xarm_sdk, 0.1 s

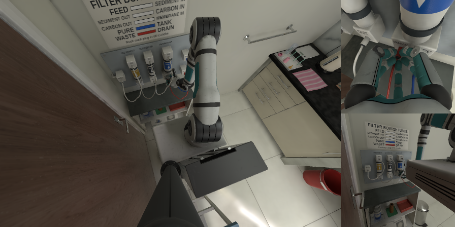R 613 -13 180, 74 37 -56, -23 -64 -73, 16, tips 0 -19 147, 18 -6 146, 8 13 145, -7 11 143, -12 -4 143. Base. Camera -2 169 1013, 34 -11 -93, -31 -95 0
arm.set_servo_cartesian([613.1, -13.5, 180.5, -127.3, -23.3, -47.0])
arm.set_gripper_position(87)
arm.move_thumb(0.0, -19.4, 146.7)
arm.move_index(17.6, -5.8, 146.4)
arm.move_middle(8.4, 12.9, 145.0)
arm.move_ring(-7.3, 11.3, 142.6)
arm.move_little(-12.2, -4.3, 142.7)
base.move(0.0, 0.0, 0.0)

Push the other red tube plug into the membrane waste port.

arm.set_servo_cartesian([610.0, -13.9, 180.5, -127.4, -23.1, -46.7])
arm.set_gripper_position(125)
arm.move_thumb(0.0, -20.3, 146.8)
arm.move_index(18.9, -6.3, 146.6)
arm.move_middle(13.9, 18.8, 147.0)
arm.move_ring(-16.2, -0.6, 136.2)
arm.move_little(-11.2, 10.8, 135.7)
